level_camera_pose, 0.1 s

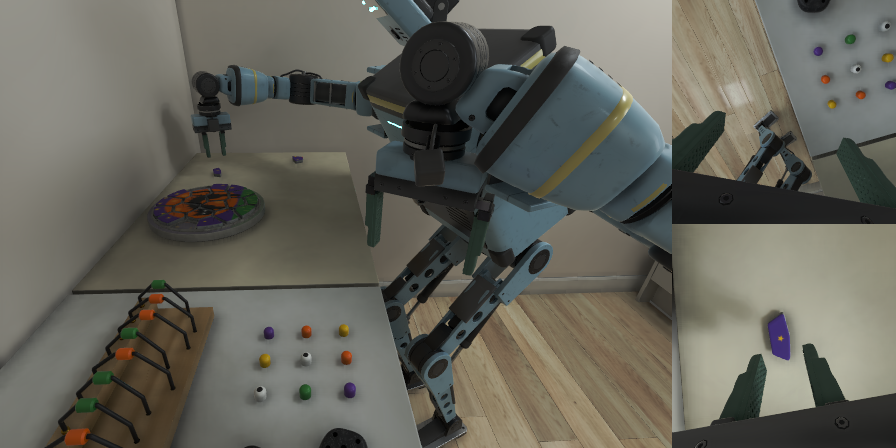R -385 365 1151, 0 100 0, 90 0 44, 37. L 105 238 378, 0 100 0, -87 0 49, 110. Base. Camera 439, 1 48 88, 100 -1 0
R404591538500600500590500544037 L526559345500600500413500549110 B500500500

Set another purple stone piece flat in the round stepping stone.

R403595538500600500592500538037
